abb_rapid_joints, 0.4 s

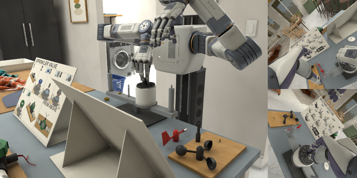R joints 100 1 -87 95 -113 77 -112, 481 174 187, 0 0 -100, 87 49 0, 4, tips 15 36 124, 24 53 125, 6 57 125, -10 43 56, -22 42 51. L joints 84 52 -34 110 71 -115 41, 502 291 347, 0 0 -100, -100 0 0, 96, tips 15 12 123, 21 -106 124, 4 -106 125, -13 -107 122, -28 -104 102. Torso joints 604. Camera 1124 820 417, -63 -72 -29, -74 67 -3
T_ROB_R: MoveAbsJ [100.4,0.8,-87.1,95.2,-113.3,77.3,-111.6], vmax, fine, tool0;
T_ROB_R: g_MoveTo 4.4;
T_ROB_R: Set_thumb [15.3,35.9,124.2];
T_ROB_R: Set_index [23.8,53.3,125.2];
T_ROB_R: Set_middle [6.3,57.3,125.4];
T_ROB_R: Set_ring [-10.1,43.3,55.6];
T_ROB_R: Set_little [-21.8,41.5,50.7];
T_ROB_L: MoveAbsJ [84.0,51.7,-34.5,109.8,70.9,-115.2,41.2], vmax, fine, tool0;
T_ROB_L: g_MoveTo 96.0;
T_ROB_L: Set_thumb [15.0,12.0,123.1];
T_ROB_L: Set_index [21.1,-105.7,124.2];
T_ROB_L: Set_middle [4.0,-106.2,125.3];
T_ROB_L: Set_ring [-12.6,-106.9,121.5];
T_ROB_L: Set_little [-28.2,-104.4,102.2];
Set_torso [604.5];

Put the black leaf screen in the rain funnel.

T_ROB_R: MoveAbsJ [100.7,0.3,-88.6,96.7,-116.0,77.7,-109.7], vmax, fine, tool0;
T_ROB_R: g_MoveTo 0.0;
T_ROB_R: Set_thumb [15.7,47.0,120.0];
T_ROB_R: Set_index [22.3,47.6,123.0];
T_ROB_R: Set_middle [5.7,50.6,123.0];
T_ROB_R: Set_ring [-10.2,43.6,55.4];
T_ROB_R: Set_little [-21.4,41.5,50.7];
